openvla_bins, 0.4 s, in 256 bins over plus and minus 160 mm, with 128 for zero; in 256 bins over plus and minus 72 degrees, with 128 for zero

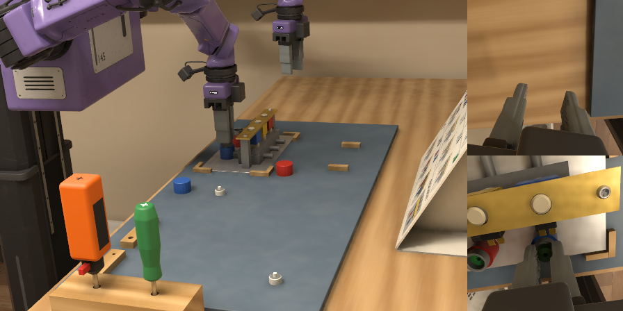R -18 -43 1592, 7 94 34, -32 34 -88, 16. L 147 -222 1873, 6 94 33, -58 31 -76, 40. Base. Camera 558, -7 -94 -34

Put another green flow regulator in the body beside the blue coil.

128 127 128 128 128 128 84 128 128 128 128 128 128 108 128 128 128
